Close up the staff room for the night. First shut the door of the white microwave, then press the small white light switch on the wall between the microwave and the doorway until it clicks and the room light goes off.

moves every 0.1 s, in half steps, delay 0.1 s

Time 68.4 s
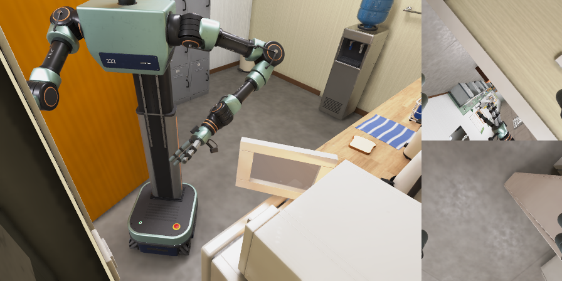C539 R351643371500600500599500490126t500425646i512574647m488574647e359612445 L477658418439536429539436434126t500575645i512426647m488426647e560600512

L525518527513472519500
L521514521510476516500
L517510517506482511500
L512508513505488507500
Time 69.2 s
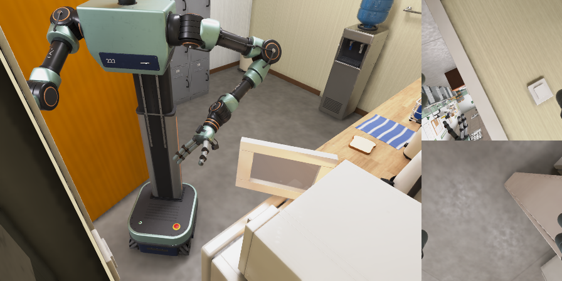C539 R351643371500600500599500490126t500425646i512574647m488574647e359612445 L484663424452535420564451441126t500575645i512426647m488426647e559600520

hold
L499496504
L498496506
hold
hold
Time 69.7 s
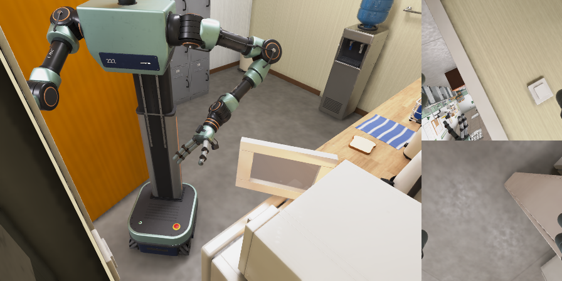C539 R351643371500600500599500490126t500425646i512574647m488574647e359612445 L484663424452535420564451441126t500575645i512426647m488426647e559600520

L505508512502494501500t500497500i500503500m500503500
L514522523502486504500t500495500i500505500m500505500
L522540535503476505500t500495500i500505500m500505500
L530552545505470507500t500496500i500504500m500504500
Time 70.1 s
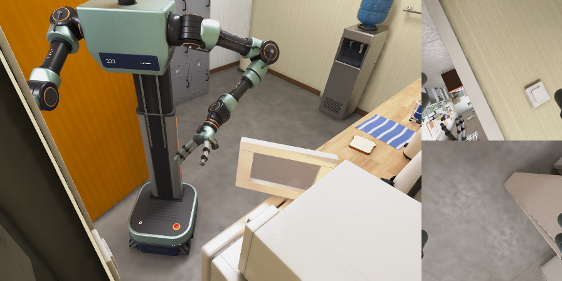C539 R351644371500600500599500490126t500425646i512574647m488574647e359612445 L487666427457535417569453445124t500571646i512430647m488430647e553607532

L533556550506466508500t500496500i500504500m500504500
L538560551508464507500i500504500m500504500
L539560550508464507500t500497500i500504500m500504500
L540558548509462505500t500497500i500504500m500504500
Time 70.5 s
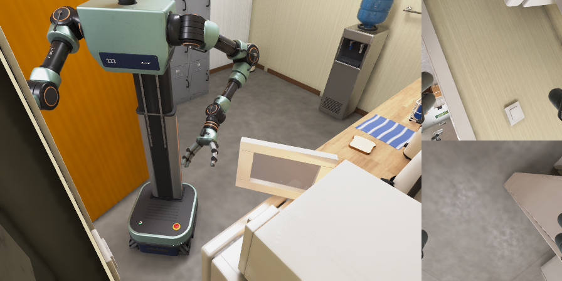C539 R351643371500600500599500490126t500425646i512574647m488574647e359612445 L495679437478538410583459463114t500567646i512435647m488435647e536616552

L542556550507462504500t500497500i500504500m500504500
L543554551506462502500t500497500i500504500m500504500
L546556553503462503500t500497500i500504500m500504500
L551554555502462501500t500497500i500504500m500504500
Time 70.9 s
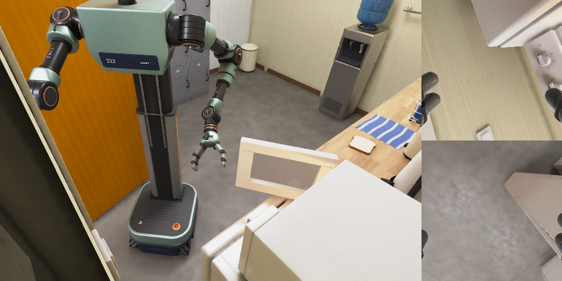C539 R351643371500600500599500490126t500425646i512574647m488574647e359612445 L505692447503542409592463486106t500563646i512440647m488440647e520620562

L556552554502462501500t500497500i500504500m500504500
L562552554500462503500t500497500i500504500m500504500
L569550555499462502500t500497500i500504500m500504500
L576544556497464500500t500497500i500504500m500504500
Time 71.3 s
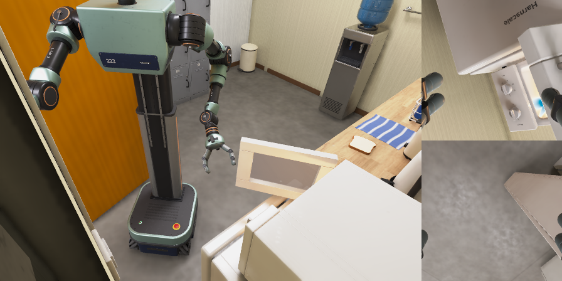C539 R351643371500600500599500490126t500425646i512574647m488574647e359612445 L518703458527542413593465512098t500559646i512445647m488445647e512622563

L586536554496466502500t500497500i500504500m500504500
L593528549495468503500t500496500i500504500m500504500
L599518538496472505500t500496500i500504500m500504500
L602504525496476505500t500496500i500504500m500504500
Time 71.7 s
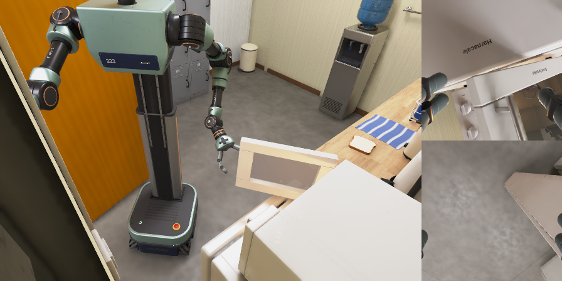C539 R351643371500600500599500490126t500425646i512574647m488574647e359612445 L535710468545540420588467533091t500556646i512448647m488448647e515623562

L606490510496480507500t500496500i500505500m500505500
L603480494495482509500i500505500m500505500
L594472471496486510500t500497500i500505500m500505500
L582466449498490511500t500496500i500505500m500505500
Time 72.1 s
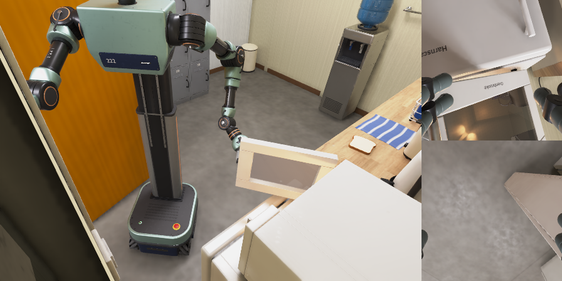C539 R351643371500600500599500490126t500425646i512574647m488574647e359612445 L558709470554540426584473547081t500551646i512453647m488454647e530618555

L552468434499492513500t500496500i500505500m500505500
L521478431501494511500t500496500i500505500m500505500
L493486435499496510500t500496500i500505500m500505500
L474490438498498511500t500496500i500505500m500505500
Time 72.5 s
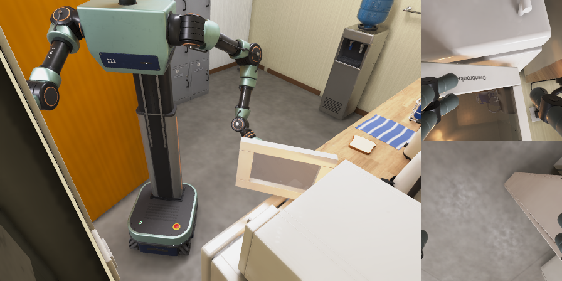C539 R351643371500600500599500490126t500425646i512574647m488574647e359612445 L570704455554546429583482552070t500547646i512460647m488460647e546612541

L470494440499500510500t500496500i500505500m500505500
L471496435499502510500t500496500i500505500m500505500
L476498427499502513500t500495500i500505500m500505500
L483498422500502516500t500495500i500505500m500505500
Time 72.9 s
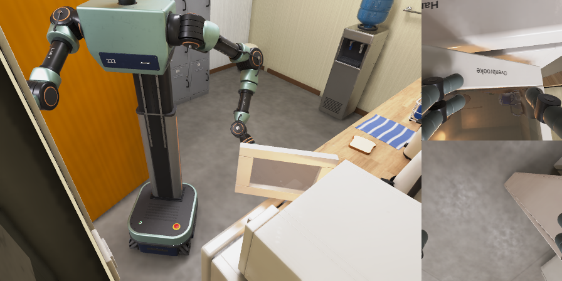C539 R351643371500600500599500490126t500425646i512574647m488574647e359612445 L564703441550550429584489552059t500542646i512465647m488467647e545618536

L489496419500502516500t500495500i500505500m500505500
L496496419501502514500t500495500i500505500m500505500
L501496419501504514500t500495500i500505500m500505500
L510496421502502513500t500495500i500506500m500505500
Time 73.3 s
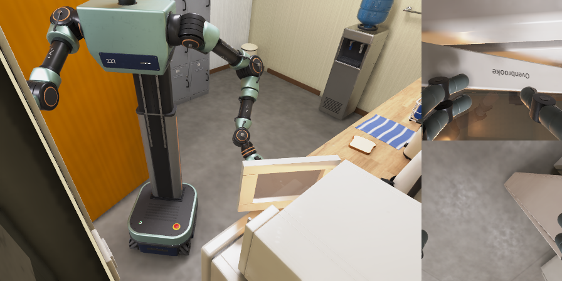C539 R351643371500600500599500490126t500425646i512574647m488574647e359612445 L562703425544554429586498551049t500537646i512470647m488473646e545622529

L516496424501502511500t500494500i500506500m500505500
L519496429501500508500t500494500i500506500m500504501
L521496439500500506500t500494500i500506500m500504501
L519496453502500504500t500494500i500506500m500505500
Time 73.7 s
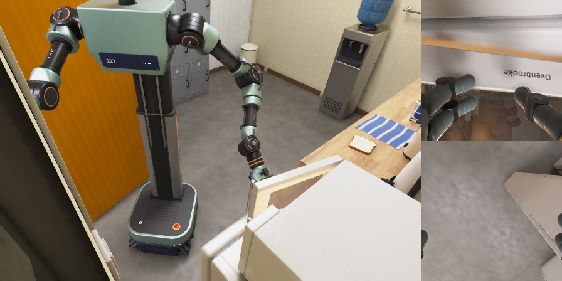C539 R351643371500600500599500490126t500425646i512574647m488574647e359612446 L566703406538559429586505550035t500530646i512477647m488479647e544628516

L517496465500498503500t500494500i500506500m500506500
L515496473t500494500i500506500m500506500
L513496479500498500500t500494500i500506500m500506500
L510496482t500494500i500506500m500506500
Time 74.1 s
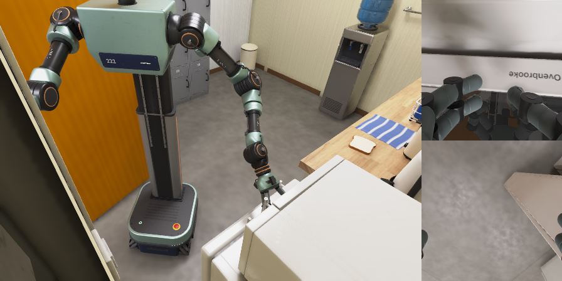C539 R351643371500600500599500490126t500425646i512574647m488574647e359612446 L569703399538560429586506551023t500524646i512483647m488484647e542631511

L505498491t500494500i500506500m500506500
Lt500494500i500506500m500506500
Lt500494500i500506500m500506500
Lt500494499i500506499m500507499
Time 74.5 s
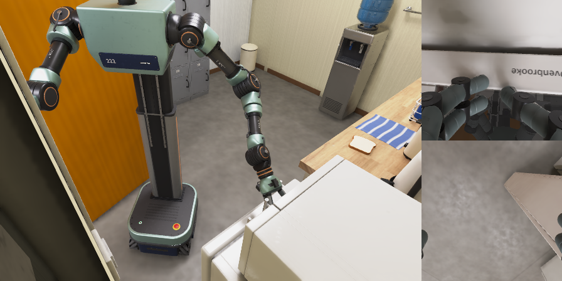C539 R351643371500600500599500490126t500425646i512574647m488574647e359612446 L571703396538560429586506551008t500516646i512491647m488490648e541632508

L499498502502500501500t500494500
L479490503504504501500t500494500i500503500
L451480505506510500500t500495500i500501500
L427468505507514498500t500497499i500502500m500503499
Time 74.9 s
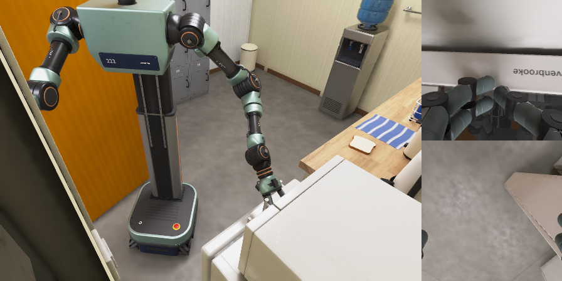C539 R351643371500600500599500490126t500425646i512574647m488574647e359612445 L569702396537561430586506550000t500509646i512495646m488495647e542631509

L411454499507518498500t500490495i500508496m500508496
L406446490507520498500t500482490i500514493m500514493
L408444481506520500500t500480488i500516491m500516491
L412444474504520501500t500488493i500510495m500510495
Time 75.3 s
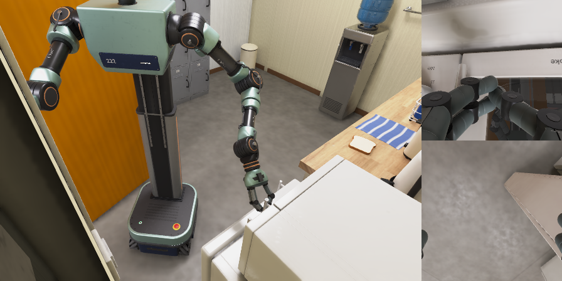C539 R351643371500600500599500490126t500425646i512574647m488574647e359612446 L551694395529564429592502540000t500505644i512498646m488498645e543629511

L416444469503522500500t500495497i500504498m500504498
L418440463501522498500t500502501i500499501m500499501
L422440461502520501500m500499501
L422438459500522503500t500501500i500499500m500499500
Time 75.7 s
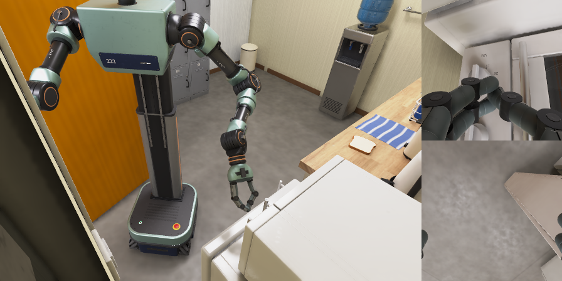C539 R351643371500600500599500490126t500425646i512574647m488574647e359612445 L530681387517566427597501523000t500505644i512498646m488498646e539634506

L425440456499522502500
L426442451499520502500
L427442450499520502500
L427440447497522503500
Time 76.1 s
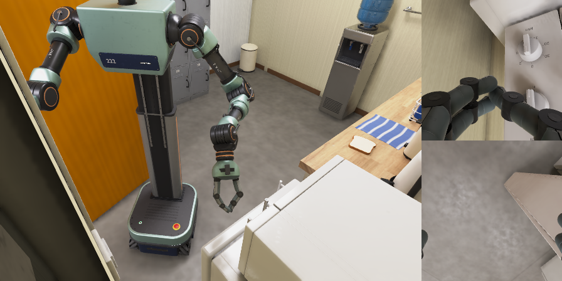C539 R351643371500600500599500490126t500425646i512574647m488574647e359612446 L516670378506566425600502510000t500506644i512497646m488497646e533639499

L430442447496522502500t500499500i500501500m500501500
L429440444496522502500
L432444444497522503500
L431446442497522503500
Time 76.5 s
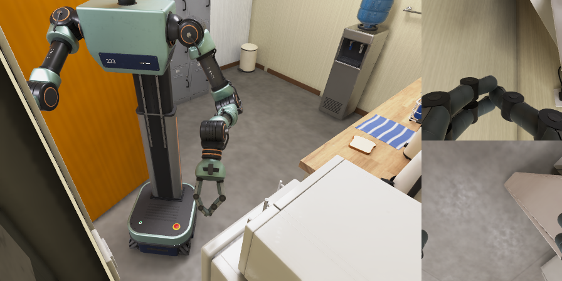C539 R351643371500600500599500490126t500425646i512574647m488574647e359612446 L498656364491564424600504491000t500506644i512497646m488497646e517645481

L431446440496522502500t500499500
L431448440496522502500
L430448437496524505500
L430454437496524505500
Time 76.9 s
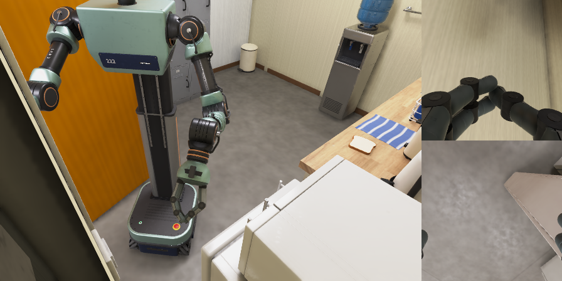C539 R351643371500600500599500490126t500425646i512574647m488574647e359612446 L485646353479562425597505477000t500506645i512497646m488497646e507643469

L429456435496522502500
L430464437496522502500
L436472442497522503500
L447480454497518503500
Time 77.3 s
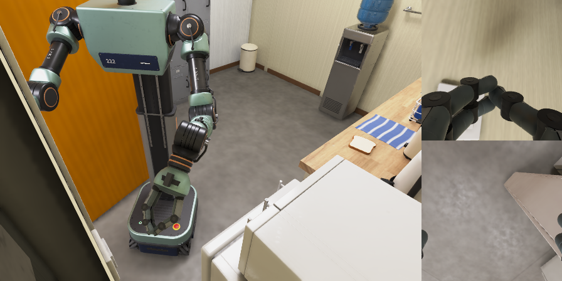C539 R351643371500600500599500490126t500425646i512574647m488574647e359612446 L467637336463560429591506458000t500506645i512497646m488497646e493633450

L462488470497512503500
L479494487499506502500
hold
L502498504
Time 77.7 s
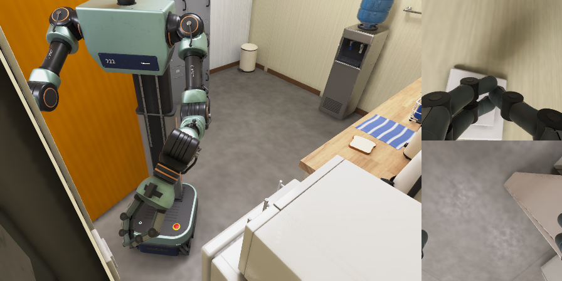C539 R351644371500600500599500490126t500425646i512574647m488574647e359612446 L460635330456559432587507451000t500506645i512497646m488497646e489629445

hold
hold
hold
L502500501
hold
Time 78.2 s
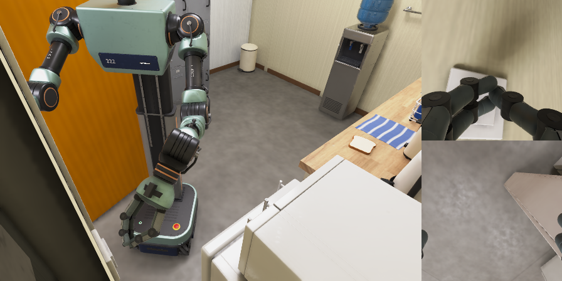C539 R351643371500600500599500490126t500425646i512574647m488574647e359612446 L460635330457559432587507451000t500506645i512497646m488497646e490629445

hold
hold
L499498502
L494498498
L490498496
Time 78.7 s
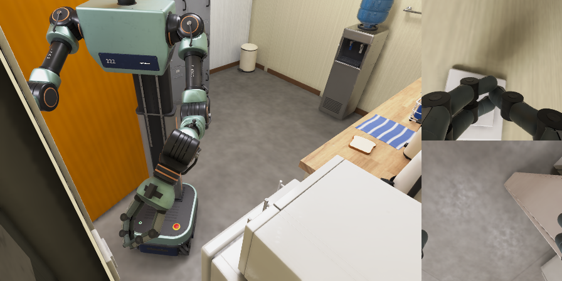C539 R351643371500600500599500490126t500425646i512574647m488574647e359612446 L460636330457559432587507451000t500506645i512497646m488497646e489629445

L490496496
L490496496
L491496495
L491498495
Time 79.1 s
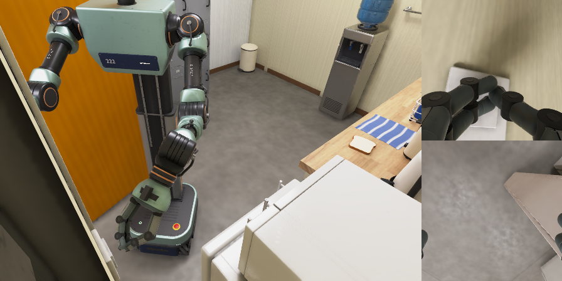C539 R351643371500600500599500490126t500425646i512574647m488574647e359612446 L458635328457559432587507451000t500506645i512497646m488497646e487628444

L493498496
L493498496
L490496496
L490496496
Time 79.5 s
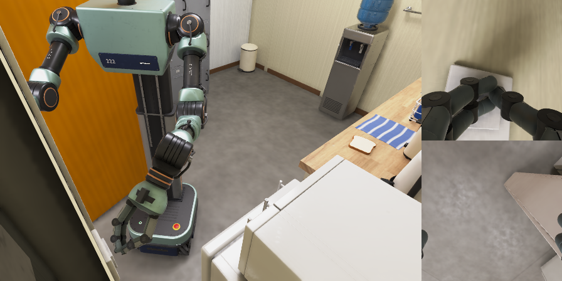C539 R351643371500600500599500490126t500425646i512574647m488574647e359612446 L456636327457559432587507451000t500506645i512497646m488497646e486627443

L490498496
L493498496
L493498496
L491498495m500501500
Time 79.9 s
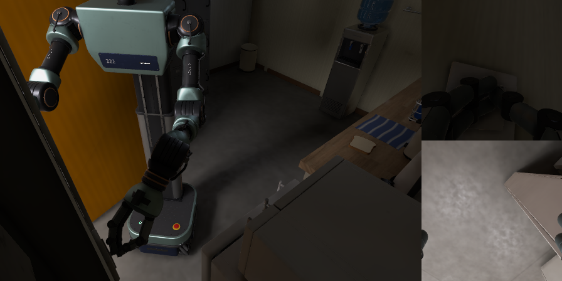C539 R351643371500600500599500490126t500425646i512574647m488574647e359612446 L455636326457559432587507451000t500506645i512497646m488498646e485626442

L490498494
L500498503
L502498501
hold
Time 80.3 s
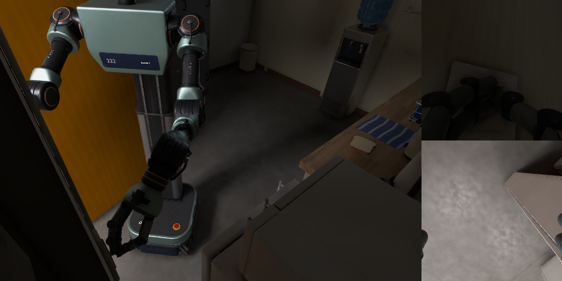C539 R351643371500600500599500490126t500425646i512574647m488574647e359612446 L455636326457558431587507451000t500506645i512497646m488498646e484625442

hold
L497496503
hold
L502496507m500499500
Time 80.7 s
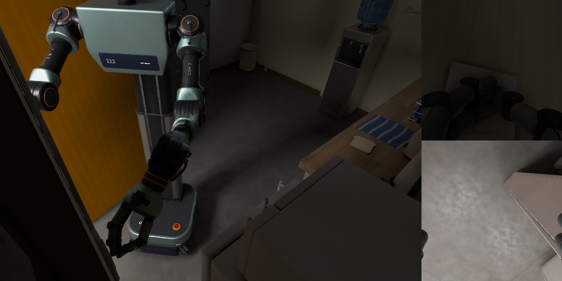C539 R351643371500600500599500490126t500425646i512574647m488574647e359612446 L454636325457559432587507451000t500506645i512497646m488499645e484625442

L521496521t500499499
L545496539500502497500
L566498555502502494500
L577498564505502494500t500501500i500500501m500499500
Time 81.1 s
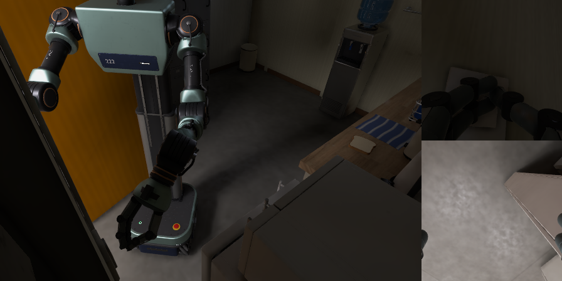C539 R351644371500600500599500490126t500425646i512574647m488574647e359612446 L463635332457560432587505450000t500506644i512497646m488497646e491630446

L580498564507502492500t500517506i500482506m500481506
L571498556507500492500t500549507i500460507m500453507
L554498544505500494500t500558503i500443502m500440502
L535498530504502495500t500551496i500445496m500452498
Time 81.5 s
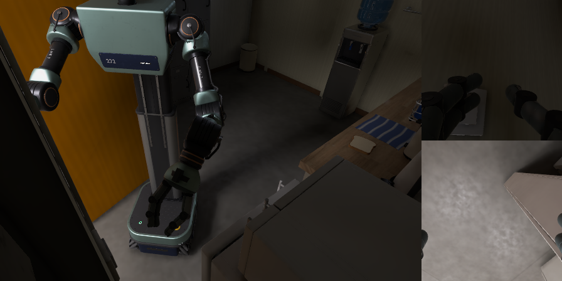C539 R351643371500600500599500490126t500425646i512574647m488574647e359612446 L477636343460564435587503451046t500535652i512474653m488470653e502633452

L517500517t500529493i500462493m500466493
Lt500514495m500483495
hold
L499496502
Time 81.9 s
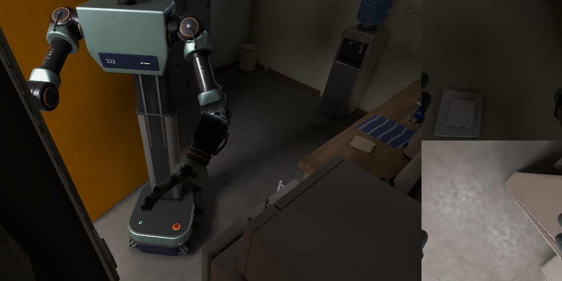C539 R351643371500600500599500490126t500425646i512574647m488574647e359612446 L480636346461566436586503450126t500574646i512428647m488428648e508634454

hold
hold
hold
L499496504
hold
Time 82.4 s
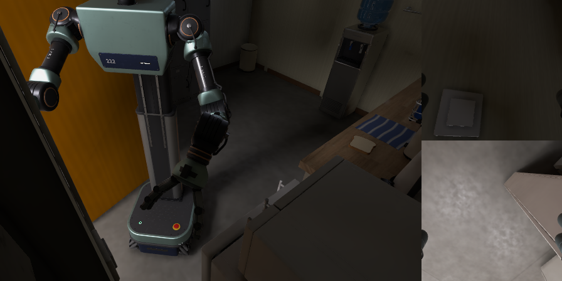C539 R351643371500600500599500490126t500425646i512574647m488574647e359612446 L480636346461566436586503450126t500575645i512426647m488427647e507634454

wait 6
L499496502
hold
hold
hold
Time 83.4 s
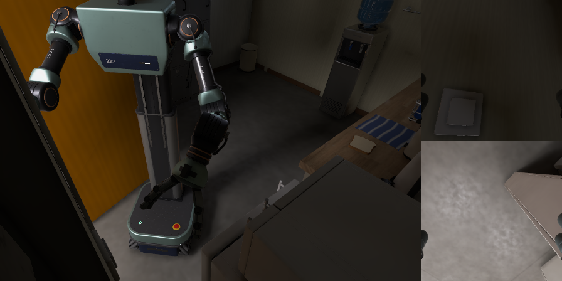C539 R351643371500600500599500490126t500425646i512574647m488574647e359612446 L480635345461566436586503450126t500575645i512426647m488427647e507633454

hold
hold
hold
hold
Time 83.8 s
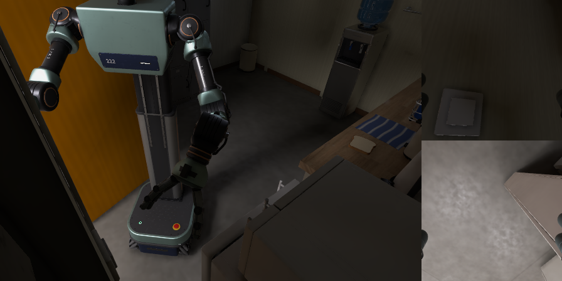C539 R351643371500600500599500490126t500425646i512574647m488574647e359612446 L480635345461566436586503450126t500575645i512426647m488427647e507633454

done
